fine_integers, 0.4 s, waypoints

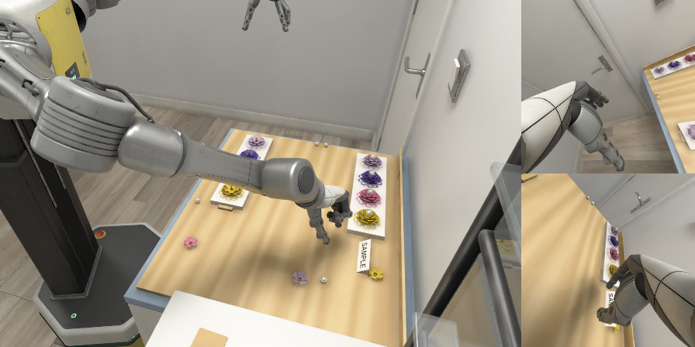R 739 -412 78, 25 -22 -94, 68 73 1, 26, tips 14 21 134, 16 81 135, 7 47 80, -11 44 71. L 643 189 336, 0 0 -100, -100 0 0, 104, tips 9 10 133, 25 -112 135, 6 -113 135, -11 -113 131. Base. Camera 524 -952 702, 8 77 -64, 100 -9 1
73938,-41156,7810,10374,26168,-1587,2641,1377,2125,13391,1617,8080,13532,686,4694,8020,-1080,4352,7122,64285,18868,33593,-22217,22201,47,10370,877,990,13310,2490,-11247,13484,649,-11255,13532,-1138,-11329,13127,0,0,0

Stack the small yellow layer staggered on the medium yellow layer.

80914,-47423,7267,10726,25924,-1747,2537,1367,2146,13362,1612,8050,13532,684,4696,8032,-1079,4352,7131,64249,18895,33605,-22223,22212,34,10370,877,990,13309,2490,-11247,13484,649,-11254,13532,-1138,-11329,13127,4,7,1
